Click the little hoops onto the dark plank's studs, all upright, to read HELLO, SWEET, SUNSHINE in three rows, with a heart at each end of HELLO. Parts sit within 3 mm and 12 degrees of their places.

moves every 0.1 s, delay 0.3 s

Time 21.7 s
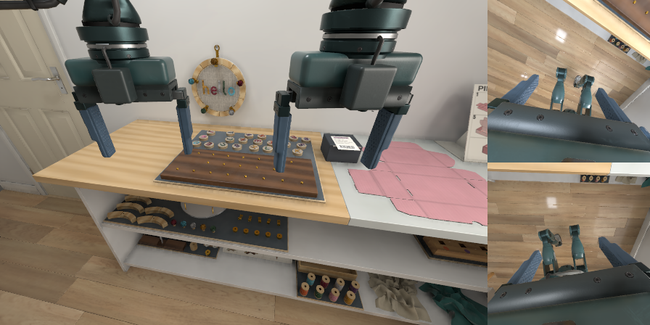C533 R526536304499600501600501508110e597495281 L463539317500600501600500508110e403497273

hold
B503501499
B511503495
B521506490
B532510485
B541512481
B549514477
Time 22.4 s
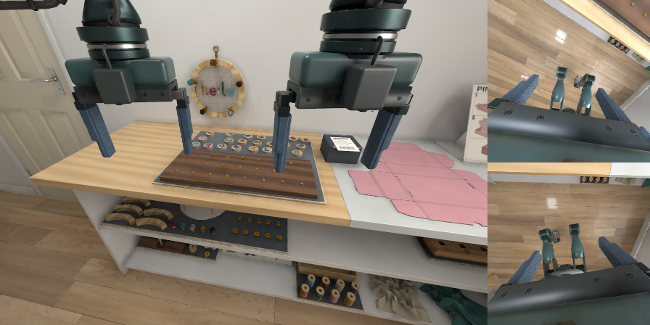C533 R526536304499600501600501508110e597495281 L463539317500600501600500508110e403497272

B554516474
B559517472
B562518471
B563518470
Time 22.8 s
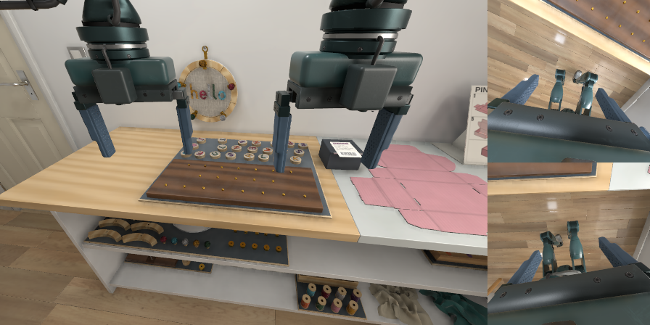C533 R526536304499600501600501508110e597495279 L463539317500600501600500508110e403497270

B562518470
B559517472
B555515474
B548513477
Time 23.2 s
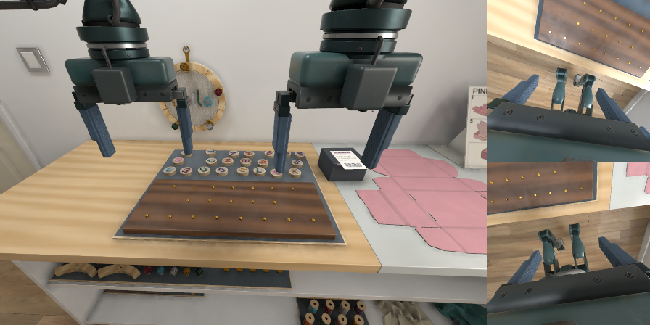C533 R526536304499600501600501508110e597495279 L463539317500600501600500508110e404497269

B541512481
B532510485
B522507490
B511503495
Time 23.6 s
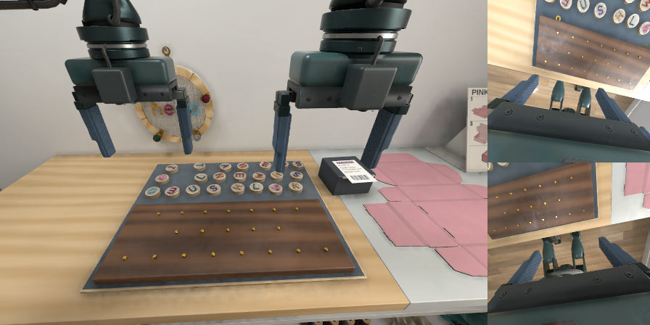C533 R526537304499600500600501508110e597495279 L463539317500600501600500508110e403497270

hold
hold
hold
hold
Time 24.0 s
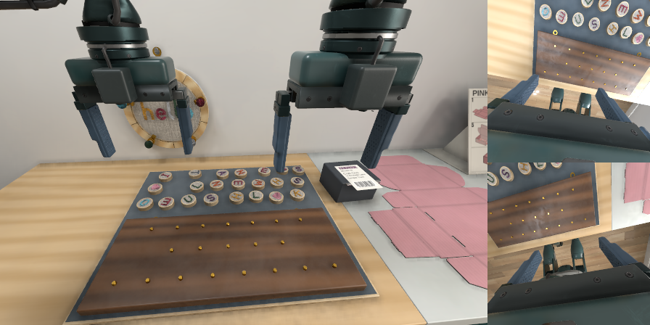C533 R526536304499600500600501508110e597495281 L463539317500600501600500508110e403497273

hold
R512502502501500500500 L500510510500498500460
R525505505502500500500 L500520522500496500460
R537508508502500500500 L501530533501496500460
R544510508502500500500e533521484 L501535538501495500460
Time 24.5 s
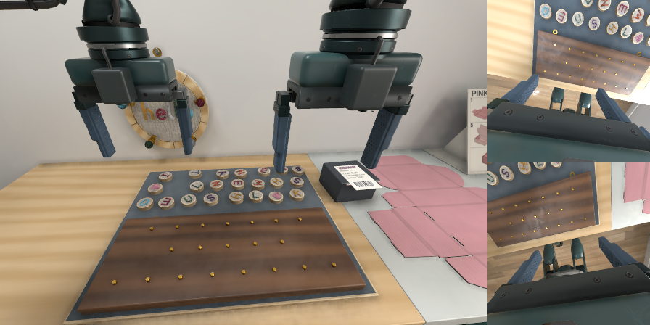C533 R526536304499600501600501508110e597495281 L463539317500600501600500508110e403497273

R547510508503500500500e533523480 L501538540501495500460
R546509508503500500500e530525481 L501538540501495501467
R547509508503500499500e528527481 L500538541501495501500
R547510508503500499500e525527480 L501538541501495500500
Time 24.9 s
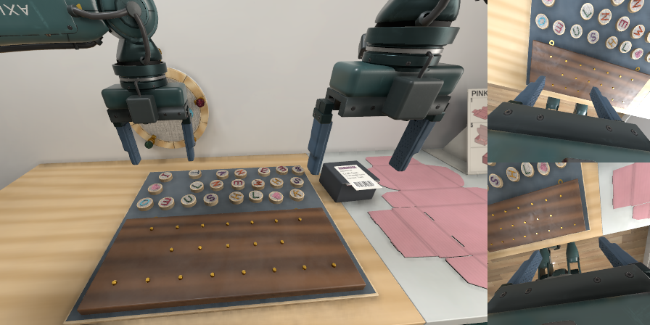C533 R541540307499600504600501508110e609503277 L463551330501600501599499515083e406502281

R546510508 L501538541501494500500
R547510508502501499500 L500538541502494500500
R547510508503501499500 L500538542502495500500
R544509508503500500500 L501536540501495501500
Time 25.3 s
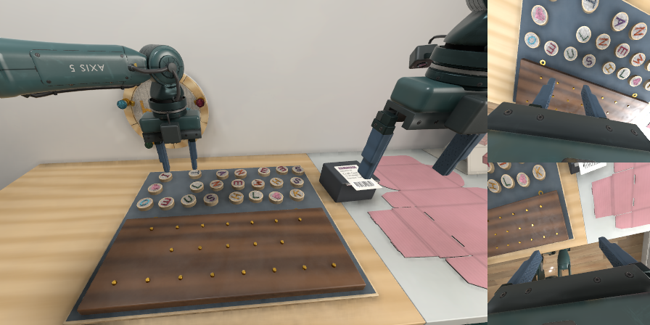C533 R561544311498600509600501509110e621514268 L463567348500600502598500522049e413511291

R536507507503500500500 L501530532501495501500
R526505504 L501521523502496500500
R513502502501500499500 L500510512
L500503504
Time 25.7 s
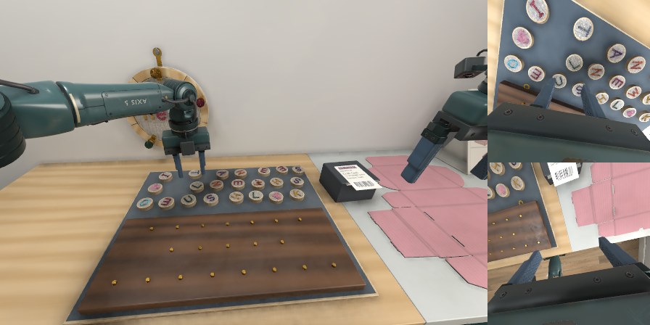C533 R581548315498599513600501508110e629527260 L463584366499600503595500530050e425523301

R500500500
hold
hold
hold
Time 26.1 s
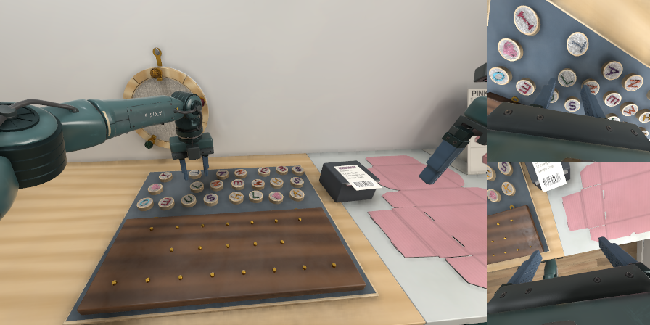C533 R589550316499599515600500508110e631531257 L464590372499600504594500534050e431529303

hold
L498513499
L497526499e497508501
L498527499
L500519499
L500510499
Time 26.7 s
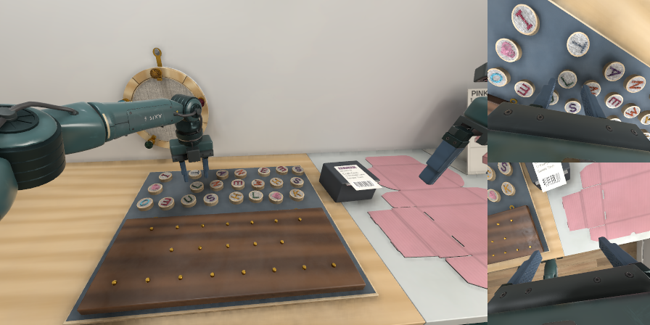C533 R589550316499599515600500508110e631531257 L463593372499600504594500534050e430530303

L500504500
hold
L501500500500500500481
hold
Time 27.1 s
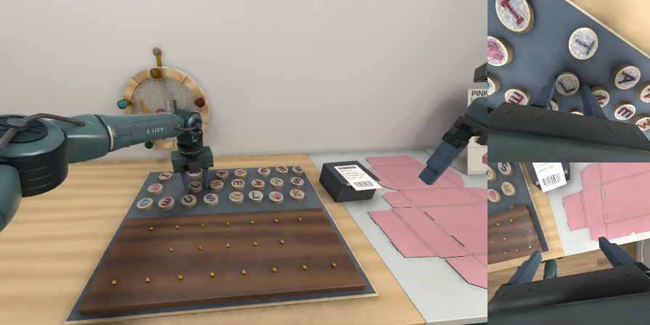C533 R588550316499599515600500508110e631531257 L463600372499600504594500534050e429533304

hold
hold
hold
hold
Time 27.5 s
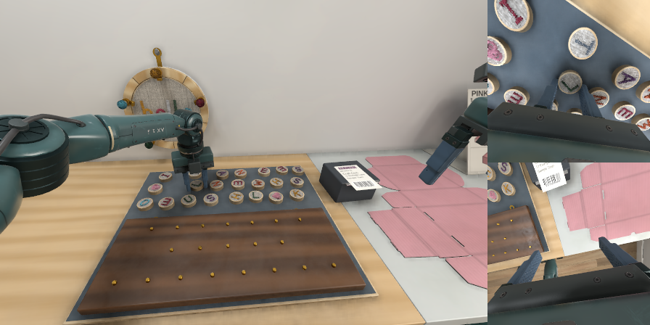C533 R588550316499599515600500508110e631531257 L463601372499600504594500534041e430533304

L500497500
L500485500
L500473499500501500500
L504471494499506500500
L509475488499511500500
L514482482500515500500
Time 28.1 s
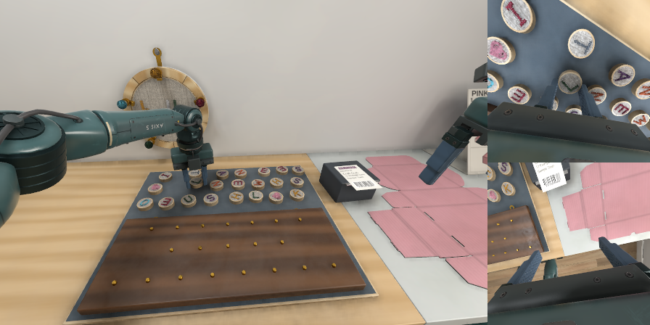C533 R589550316499599515600500508110e631531257 L463596372499600504594500534040e429532303

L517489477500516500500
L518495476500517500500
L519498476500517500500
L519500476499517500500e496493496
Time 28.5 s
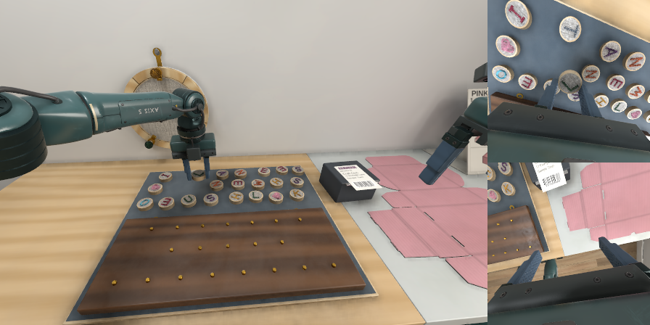C533 R588550316499599515600500508110e631531257 L468586366499600504599500516040e427525301

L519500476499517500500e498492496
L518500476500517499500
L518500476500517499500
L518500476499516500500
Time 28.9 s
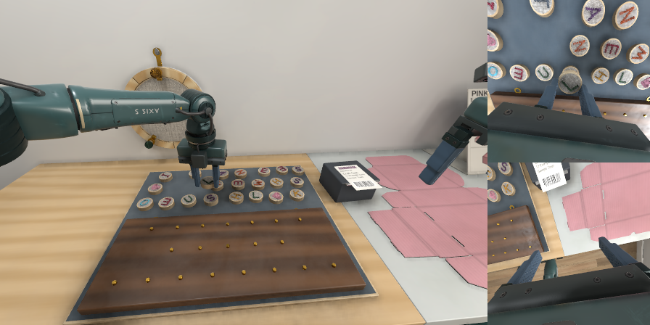C533 R589550316499599515600500508110e631531257 L476585355500600504599500490040e424521299

L519500476499517500500
L519500476500517500500
L518500476500517500500
L514500481500515500500
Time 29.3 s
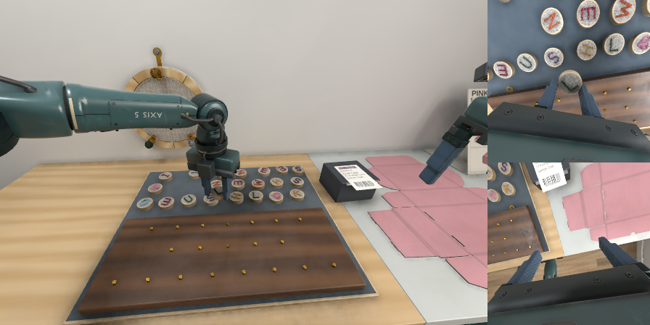C533 R588549316499599515600500508110e631531257 L484586344501600504594500465040e423519298

L510500486500513499500
L506500493499508499500
hold
hold
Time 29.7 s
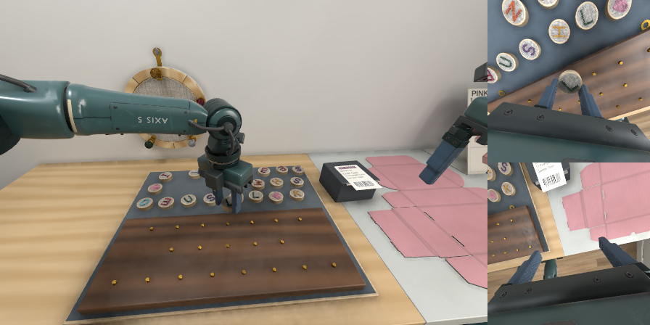C533 R588549316499599515600500508110e631531257 L491586335502600504582500443040e424518298

hold
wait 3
L496503496500505500500e497497498
L493507493500510500500
L492511492500512500500
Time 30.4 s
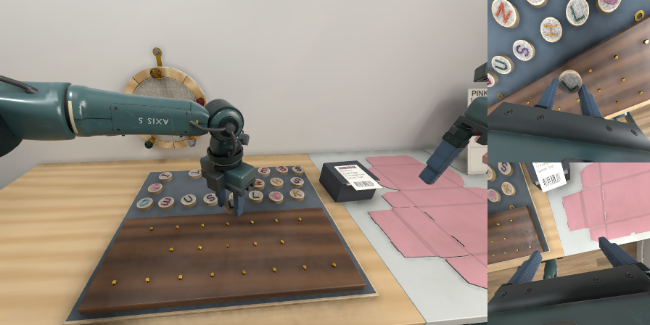C533 R588549316499599515600500508110e631531257 L492586334503600503580499439040e424518299

L492513492500511500500
L495514495500507500500
L498513498
L500511500
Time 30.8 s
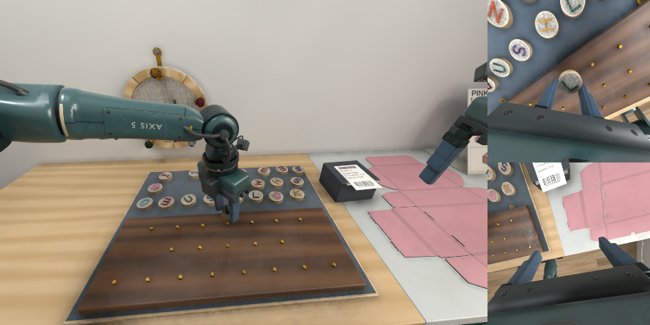C533 R589549316499599515600500508110e631531257 L490588332503600503572500430040e422519298

L501509500
L500505500
L500501500500500500510
L500500500500500500509
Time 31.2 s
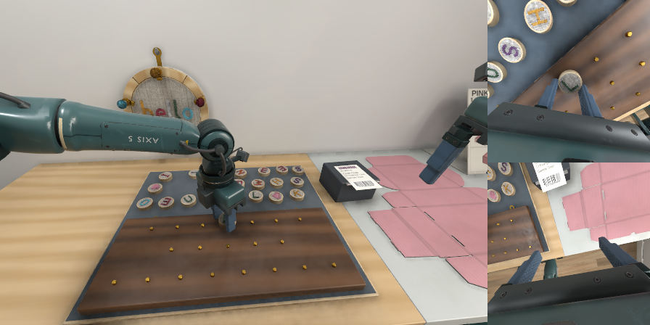C533 R589549316499599515600500508110e631531257 L488594330503600503567500426040e420521298

hold
L500500500
L500500501
L503500503
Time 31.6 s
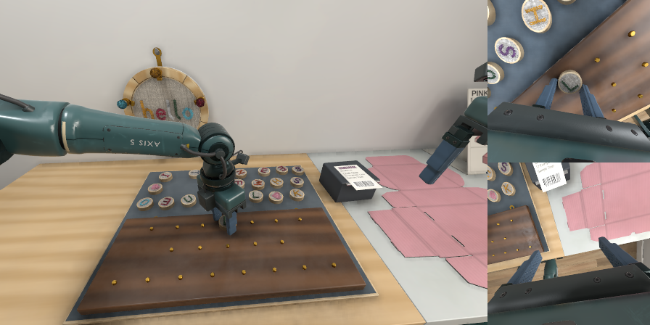C533 R588549316499599515600500508110e631531257 L489595330503600503567500426049e420522299

L506500505
hold
L501501501
hold
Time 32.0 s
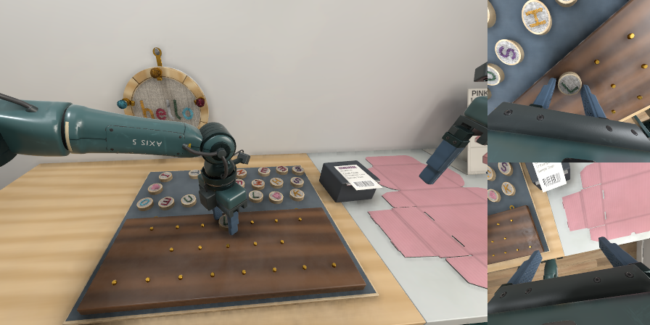C533 R589549316499599515600500508110e631531257 L489595331503600503567500426049e421522299

L500500500500500500481
hold
hold
hold
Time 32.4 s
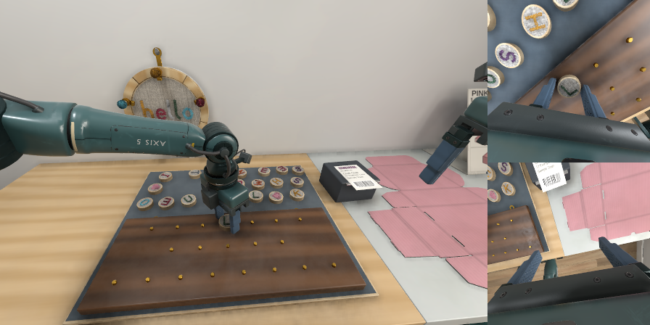C533 R588549316499599515600500508110e631531257 L490595332503600503567500426049e422523299

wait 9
L500501500500501500500
L500506500
L500510500
L500511500
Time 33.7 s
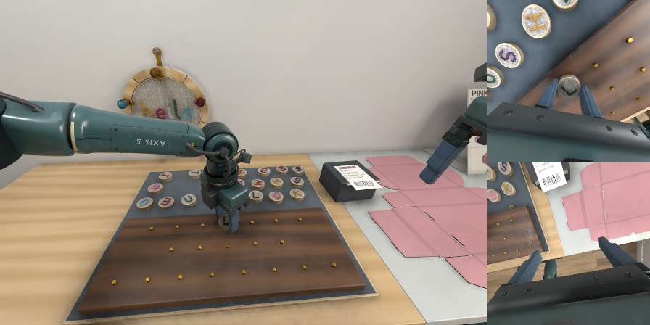C533 R588549316499599515600500508110e631531257 L490595332503600503567500426041e422523299

L500509500
L500503500
L500497500
L500496500
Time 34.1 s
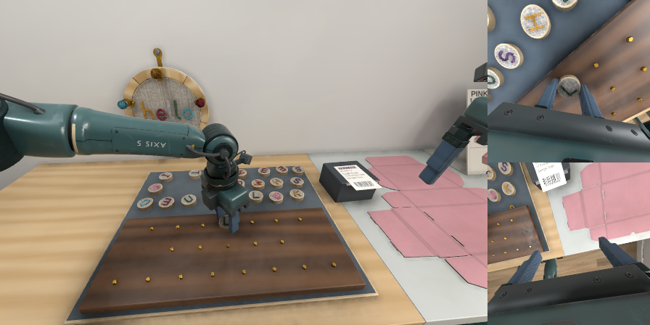C533 R589549316499599515600500508110e631531257 L490596332504600503567500425041e422523300

hold
hold
hold
L500496500500500500510
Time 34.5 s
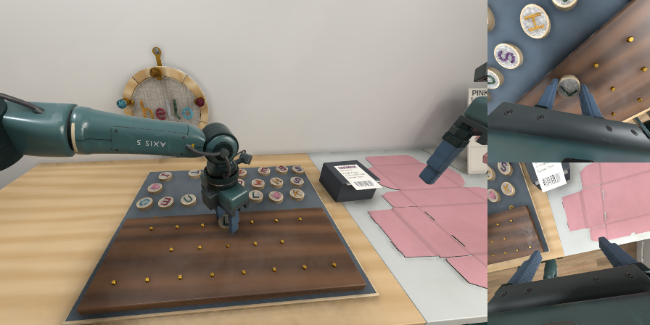C533 R589549316499599514600500508110e631531257 L490596332503600503567500425041e422523299

L500496500500500500509
hold
hold
L500499500
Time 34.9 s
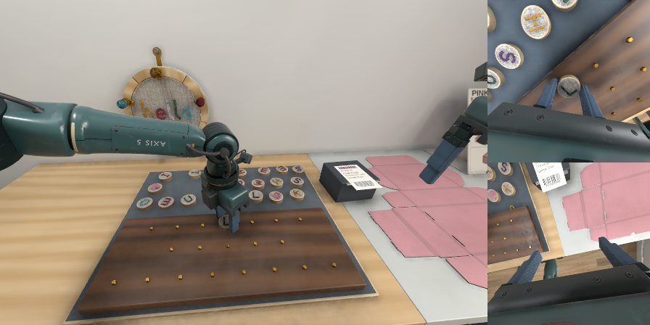C533 R588549316499599515600500508110e631531257 L490595332503600503567500425048e422523299

L500487500
L499475502500499500500
L494478511502496498500e495489495
L488489522503493497500
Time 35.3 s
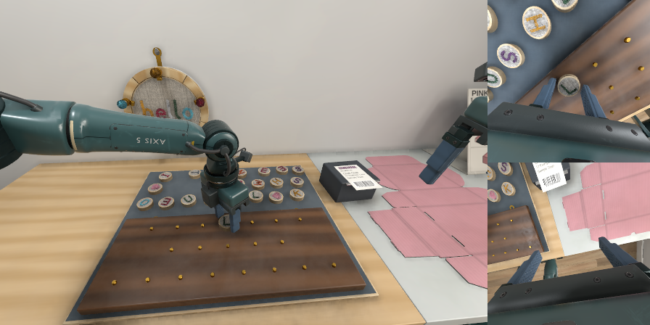C533 R588549316499599515600500508110e631531257 L490594332503600503567500425050e422522299

L482497533504490496500
L479500541505489495500
L477500543506489496500
L476500543506488496500
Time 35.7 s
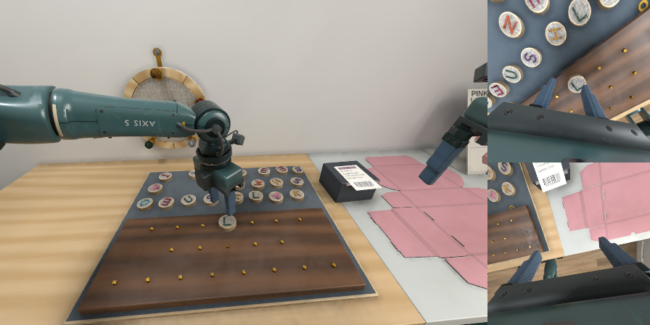C533 R589550316499599515600500508110e631531257 L487586339506600506572500431050e420519298

L476500544506488496500e497507501
L477500543506489496500e500506502
L477500543506489497500
L476501543506489497500
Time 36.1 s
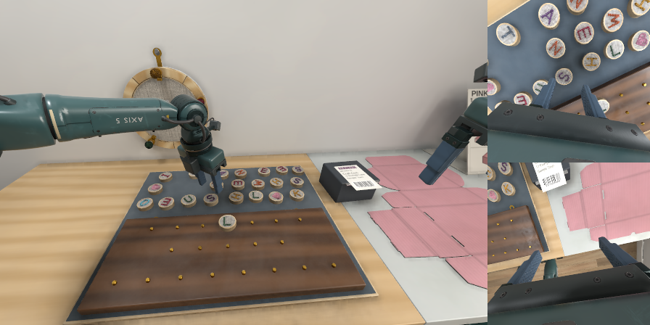C533 R589550316499599515600500508110e631531257 L476586357511598516583500445050e416523298

L476503543507489497500
L477504542507489498500
L482506534507489499500
L487507524506491499500
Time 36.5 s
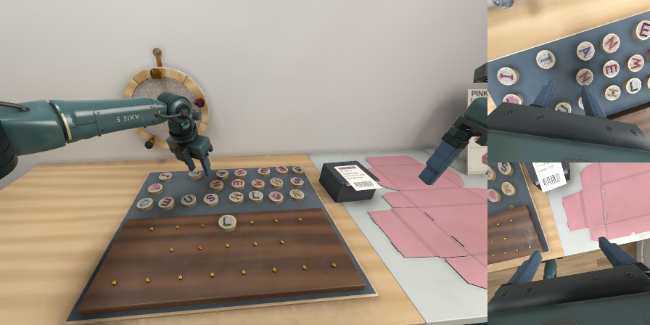C533 R588550316499599515600500508110e631531257 L465586377513596526591499459050e417527299

L493504513504495499500
hold
hold
L500500500
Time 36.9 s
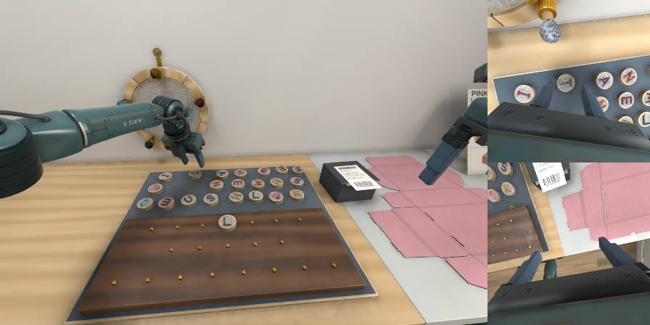C533 R588550316499599515600500508110e631531257 L458589390510593536596500473050e421532302

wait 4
L500513500
L500525499
L500526499
L500519500
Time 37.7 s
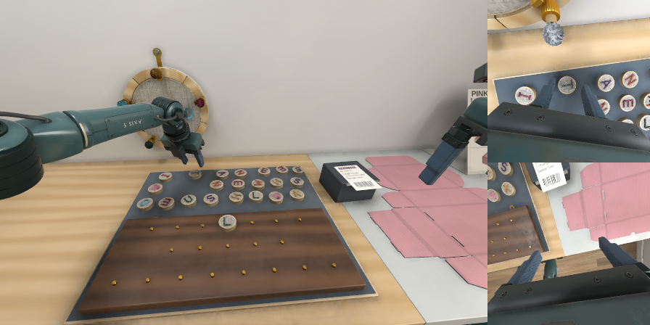C533 R589550316499599515600500508110e631531257 L458589390510592537596500473050e421533302

L500510500
hold
hold
L500500500500500500481
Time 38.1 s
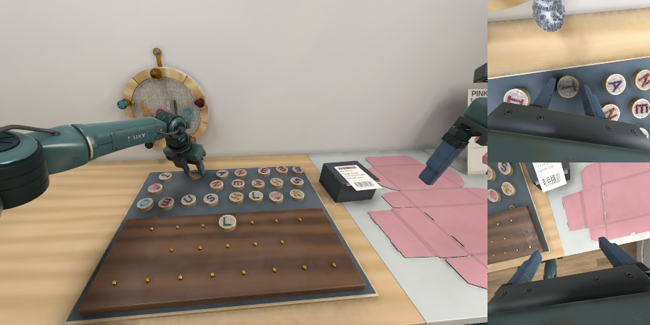C533 R588550316499599515600500508110e631531257 L458599390510592537596500474050e421538302

L500500500
hold
hold
hold
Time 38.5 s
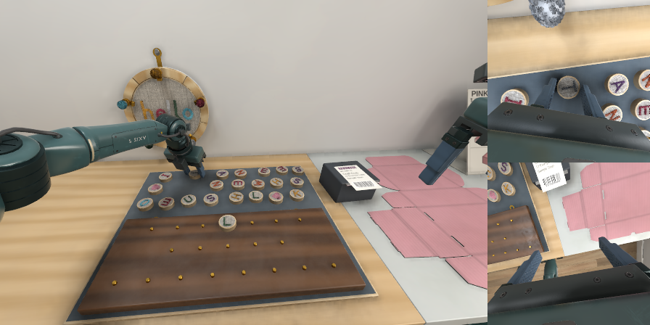C533 R588550316499599515600500508110e631531257 L458600390510592537596500473043e421538302

hold
L500497500
L500485500
L501473499500499500500
L507471492500493500500
L514474485500487500500e500473494
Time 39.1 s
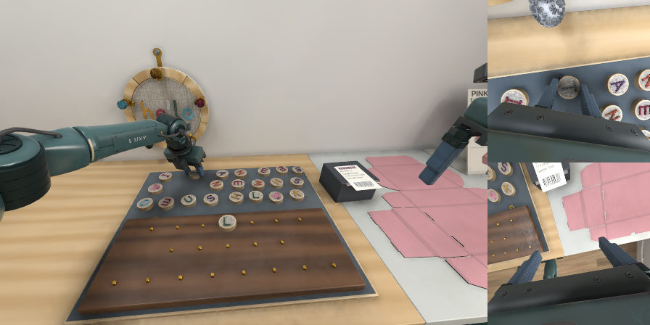C533 R589550316499599515600500508110e631531257 L458599390510592537596500473041e421538302

L521482477500484500500
L526489471499482500500
L527496469499481500500
L527499469500481500500
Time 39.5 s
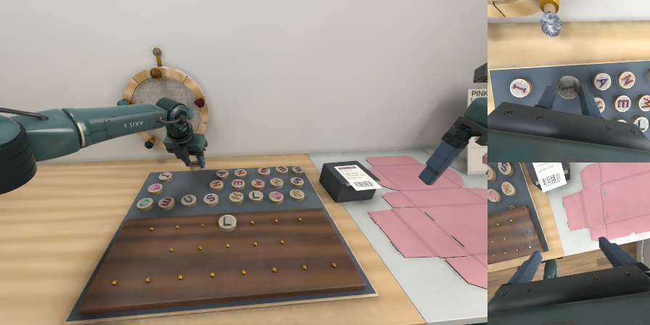C533 R589550316499599515600500508110e631531257 L461588387506592538599500483041e420529301

L527500469500482500500
L527500469500481500500
L528500469500481500500
L529499468500481500500e527486498
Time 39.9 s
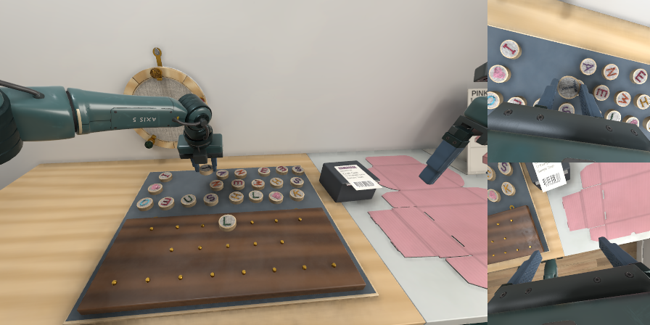C533 R588549316499599515600500508110e631531257 L473585373496592538599500511041e424520299

L528499469499481500500
L528500468499481500500
L528500468500481500500
L528500468500481500500
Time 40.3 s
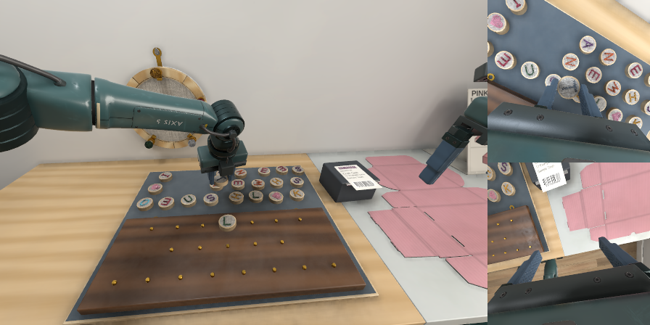C533 R588549316499599515600500508110e631531257 L485585360485592536592500538041e434514298

L528499468500482500500
L528499468500481500500
L528500468500481500500
L529500468500481500500
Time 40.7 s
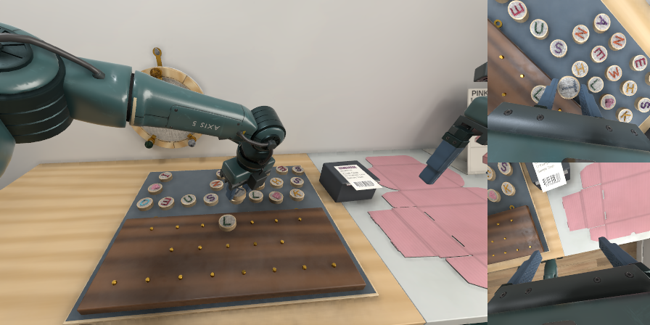C533 R588549316499599515600500508110e631531257 L497585345476592529578500563041e447511298

L528500468500482500500e531499491
L528500468500482500500e528504493
L523500474500483500500e520511498
L516500482500485500500e514510499
